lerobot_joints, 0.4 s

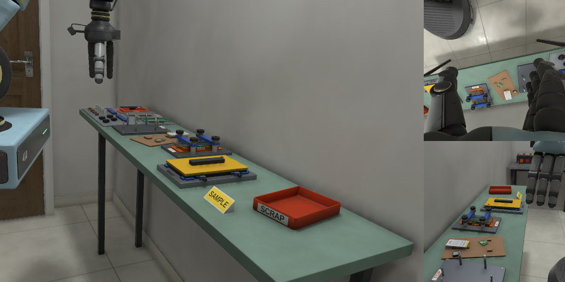R joints -38 25 40 103 -19 59 -4, 281 586 245, 0 0 -100, 0 100 0, 152, tips 0 -92 176, 30 90 178, 0 90 178, -30 90 178. Torso joints 469. Camera 334 -782 360, 25 94 -23, 97 -23 8
{"j1.pos": -37.9, "j2.pos": 25.4, "j3.pos": 40.5, "j4.pos": 102.7, "j5.pos": -19.0, "j6.pos": 58.9, "j7.pos": -4.3, "grip.pos": 100, "thumb_x.pos": 0.0, "thumb_y.pos": -92.3, "thumb_z.pos": 176.1, "index_x.pos": 30.3, "index_y.pos": 90.1, "index_z.pos": 178.2, "middle_x.pos": 0.0, "middle_y.pos": 90.1, "middle_z.pos": 178.2, "ring_x.pos": -30.3, "ring_y.pos": 90.1, "ring_z.pos": 178.2, "t1.pos": 469.2}

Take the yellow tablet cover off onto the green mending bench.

{"j1.pos": -36.3, "j2.pos": 25.0, "j3.pos": 40.5, "j4.pos": 104.1, "j5.pos": -18.9, "j6.pos": 57.9, "j7.pos": -6.2, "grip.pos": 97, "thumb_x.pos": 0.0, "thumb_y.pos": -85.3, "thumb_z.pos": 176.1, "index_x.pos": 30.3, "index_y.pos": 83.1, "index_z.pos": 178.2, "middle_x.pos": 0.0, "middle_y.pos": 83.1, "middle_z.pos": 178.2, "ring_x.pos": -30.3, "ring_y.pos": 83.1, "ring_z.pos": 178.2, "t1.pos": 469.2}
